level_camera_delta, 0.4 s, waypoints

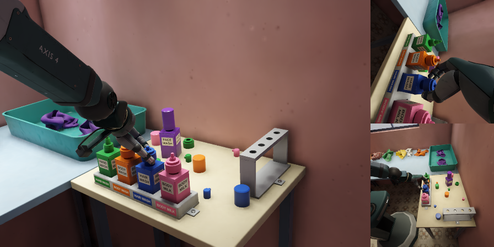R -117 350 736, 52 84 17, -32 0 95, 38, tips 15 20 125, 24 74 126, 7 73 125. Base. Camera 1269, -3 35 93, 100 7 0

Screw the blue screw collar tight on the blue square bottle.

R500500500498508508479t500506500i499494499m500497500 B500500500
